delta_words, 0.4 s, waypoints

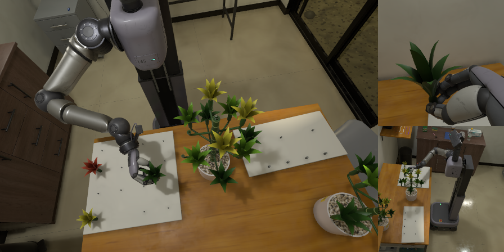R -164 621 149, 79 54 -28, -31 -3 -95, 6, tips 13 31 104, 20 50 105, 5 49 105, -9 36 47. Base. Camera 807, -8 88 47, 100 9 0

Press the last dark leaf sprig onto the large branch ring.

R right 59 up 58 away 41 ccw 18 tipleft 1 close 6t501510497i499496498m500495498r500500500
